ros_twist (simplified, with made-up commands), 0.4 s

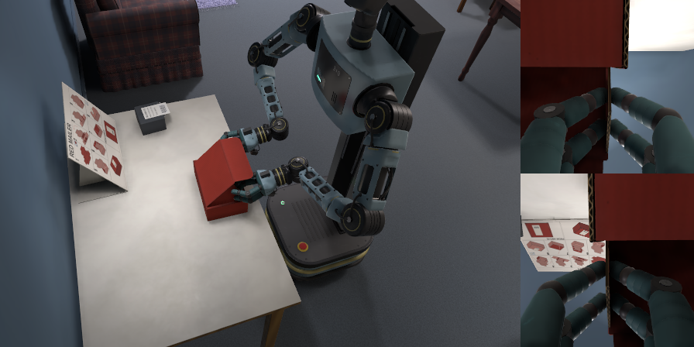R 436 -96 759, 98 -4 -20, 4 100 0, 0, tips 19 -6 131, 19 7 131, -19 8 130, -19 -5 130. L 441 100 758, 98 -2 -20, 3 100 1, 0, tips 19 8 130, 19 -5 130, -19 -6 131, -19 7 131. Base. Camera 675 832 1839, -24 -57 -79, -94 33 5

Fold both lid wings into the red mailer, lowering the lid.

right_twist: {linear: {x: -0.005, y: 0.001, z: -0.010}, angular: {x: -0.03, y: -0.10, z: 0.02}}
right_gripper: {position: 0.000}
right_thumb: {thumb_x: 0.000, thumb_y: 0.000, thumb_z: 0.000}
right_index: {index_x: 0.000, index_y: 0.000, index_z: 0.000}
right_middle: {middle_x: 0.000, middle_y: 0.000, middle_z: 0.000}
right_ring: {ring_x: 0.000, ring_y: 0.000, ring_z: 0.000}
left_twist: {linear: {x: -0.006, y: 0.000, z: -0.012}, angular: {x: 0.01, y: -0.11, z: -0.03}}
left_gripper: {position: 0.000}
left_thumb: {thumb_x: 0.000, thumb_y: 0.000, thumb_z: 0.000}
left_index: {index_x: 0.000, index_y: 0.000, index_z: 0.000}
left_middle: {middle_x: 0.000, middle_y: 0.000, middle_z: 0.000}
left_ring: {ring_x: 0.000, ring_y: 0.000, ring_z: 0.000}
cmd_vel: {linear: {x: 0.000, y: 0.000}, angular: {z: 0.000}}
